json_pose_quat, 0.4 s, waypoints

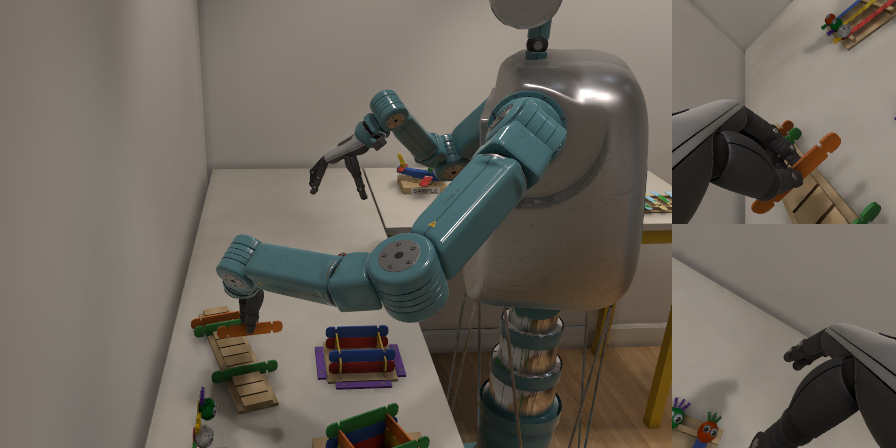R 457 -122 952, 0 0 -100, 100 0 0, 96, tips 15 -12 123, 21 106 124, 4 106 125. L 497 302 842, 4 -7 -100, -47 88 -8, 0, tips 16 -41 124, 24 -55 125, 6 -53 125. Base. Camera 56 1287 1508, 25 -88 -40, -96 -28 2
{"right": {"position": [0.457, -0.122, 0.952], "rotation": [0.000, -0.707, -0.707, 0.000], "gripper": 0.096, "thumb": [0.015, -0.012, 0.123], "index": [0.021, 0.106, 0.124], "middle": [0.004, 0.106, 0.125]}, "left": {"position": [0.497, 0.302, 0.842], "rotation": [0.012, -0.242, 0.969, -0.040], "gripper": 0.000, "thumb": [0.016, -0.041, 0.124], "index": [0.024, -0.055, 0.125], "middle": [0.006, -0.053, 0.125]}, "base": [0.000, 0.000, 0.000]}

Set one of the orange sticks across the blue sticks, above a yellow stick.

{"right": {"position": [0.457, -0.121, 0.952]}, "left": {"position": [0.413, 0.275, 0.854], "rotation": [-0.005, 0.088, 0.995, -0.040], "thumb": [0.016, -0.051, 0.121], "index": [0.023, -0.049, 0.124], "middle": [0.006, -0.048, 0.123]}}
